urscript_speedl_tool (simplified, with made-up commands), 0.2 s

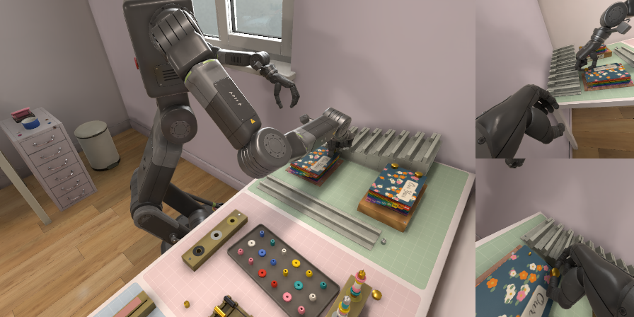R 309 606 801, 3 100 4, 57 -5 82, 7, tips 17 31 106, 18 61 108, 7 45 63, -10 42 57, -22 41 52. L 171 532 1058, 5 93 -37, -93 18 31, 31, tips 15 -24 124, 21 -70 125, 4 -69 125, -12 -70 122, -28 -72 109. Base. Camera 644, -4 60 80, 100 7 0

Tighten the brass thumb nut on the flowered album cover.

right: speedl(in_tool([0.000, -0.006, 0.000, 0.04, -0.09, 1.59]), a=5)
right: rq_move(255)
right: set_thumb([0.000, 0.000, 0.000])
right: set_index([0.000, 0.000, 0.000])
right: set_middle([0.000, 0.000, 0.000])
right: set_ring([0.000, 0.000, 0.000])
right: set_little([-0.001, 0.005, -0.003])
left: speedl(in_tool([0.000, 0.000, 0.000, 0.00, 0.00, 0.00]), a=5)
left: rq_move(173)
left: set_thumb([0.000, 0.000, 0.000])
left: set_index([0.000, 0.000, 0.000])
left: set_middle([0.000, 0.000, 0.000])
left: set_ring([0.000, 0.000, 0.000])
left: set_little([0.000, 0.000, 0.000])
set_base([0.000, 0.000, 0.00])
